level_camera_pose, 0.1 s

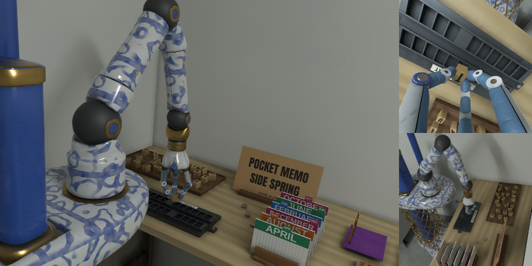R -28 553 1073, 2 100 -8, -86 6 51, 16, tips 0 -27 147, 9 5 147, -9 5 147. Base. Camera 611, 3 30 95, 99 -10 0
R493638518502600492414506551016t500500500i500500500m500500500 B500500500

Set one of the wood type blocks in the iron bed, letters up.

R493640518502600492415506552001t500508497i500495499m500495499
